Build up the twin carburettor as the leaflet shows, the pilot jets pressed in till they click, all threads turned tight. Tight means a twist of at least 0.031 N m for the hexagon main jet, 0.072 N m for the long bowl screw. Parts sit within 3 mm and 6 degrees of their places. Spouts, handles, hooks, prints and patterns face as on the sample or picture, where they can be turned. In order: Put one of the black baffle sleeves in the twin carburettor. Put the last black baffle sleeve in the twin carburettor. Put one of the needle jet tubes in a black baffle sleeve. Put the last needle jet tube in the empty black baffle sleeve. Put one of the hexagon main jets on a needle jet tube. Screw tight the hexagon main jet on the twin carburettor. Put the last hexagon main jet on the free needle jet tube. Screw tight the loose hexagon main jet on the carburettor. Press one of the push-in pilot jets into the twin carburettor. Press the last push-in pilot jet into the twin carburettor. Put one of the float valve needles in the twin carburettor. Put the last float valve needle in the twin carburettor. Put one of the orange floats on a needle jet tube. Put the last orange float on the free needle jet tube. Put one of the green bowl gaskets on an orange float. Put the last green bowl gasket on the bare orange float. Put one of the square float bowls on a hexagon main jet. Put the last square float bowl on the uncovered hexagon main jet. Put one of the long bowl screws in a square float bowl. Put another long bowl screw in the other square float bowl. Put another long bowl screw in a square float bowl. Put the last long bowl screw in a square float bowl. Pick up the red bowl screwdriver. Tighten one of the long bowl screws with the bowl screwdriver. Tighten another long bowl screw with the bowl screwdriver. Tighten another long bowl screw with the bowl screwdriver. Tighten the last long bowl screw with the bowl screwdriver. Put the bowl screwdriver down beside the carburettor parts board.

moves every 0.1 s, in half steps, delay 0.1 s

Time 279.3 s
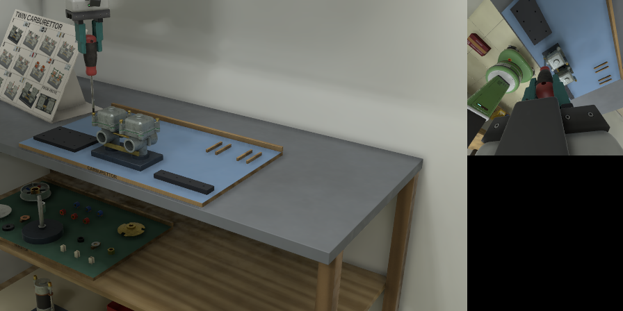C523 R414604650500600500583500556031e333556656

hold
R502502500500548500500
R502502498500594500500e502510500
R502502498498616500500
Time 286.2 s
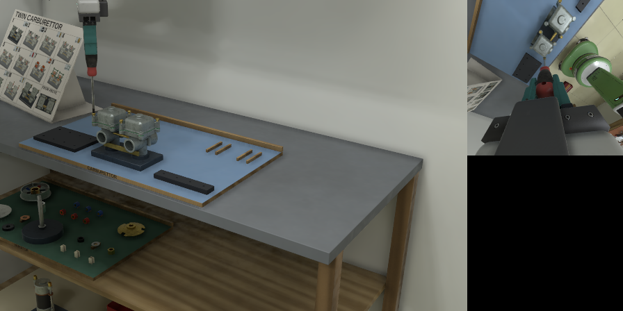C523 R415604650499600500493500400031e334556657

R498502498498620500500e495508497
R498502498498618500500
R498502498500618500500
R498502500498618500500
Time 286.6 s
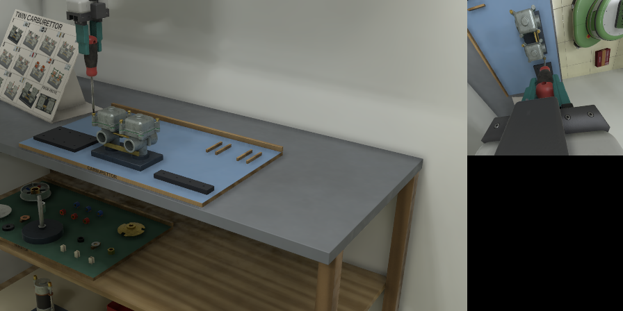C523 R415604650499600500426500432031e333556657

R498502500498618500500e499508496
R498502500498620500500
R498502500500620500500
R498502500498618500500
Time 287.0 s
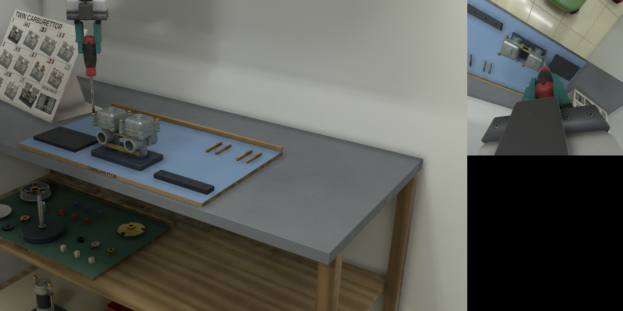C523 R414604650500600500401500512031e333556656

R500502502498618500500e500508498
R500500502498610500500
R500496500500570500500
R500490498500520500500
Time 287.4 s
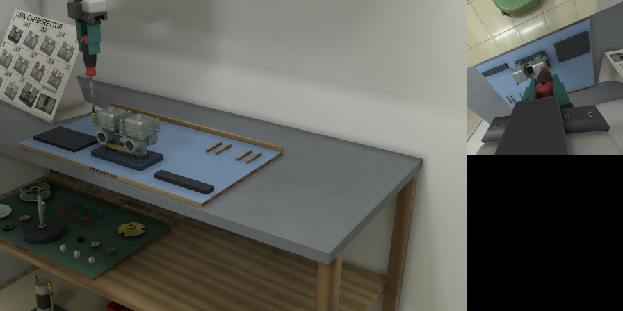C523 R414604650500600500439500579031e333556656

R500490498500458500500
R500496500500408500500
R500498498500386500500e498502500
R500498498500384500500e500494500
